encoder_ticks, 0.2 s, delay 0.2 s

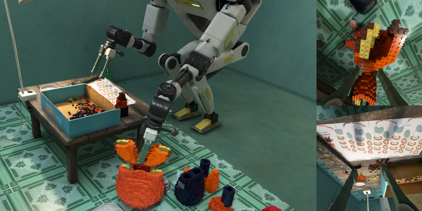R joints 52 6 -16 116 5 -94 11, 662 -230 390, 43 0 -91, 0 100 0, 76. L joints 89 3 26 41 16 -76 -85, 812 407 254, 14 -16 -98, 73 68 0, 24. Torso joints 8. Camera 1496 1226 1017, -61 -67 -43, -77 64 9
2644,2121,1871,3363,2108,975,2178,76,3065,2077,2347,2520,2226,1182,1081,24,8

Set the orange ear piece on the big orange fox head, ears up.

2644,2121,1871,3364,2108,975,2177,76,3094,2098,2371,2396,2188,1274,1101,21,8
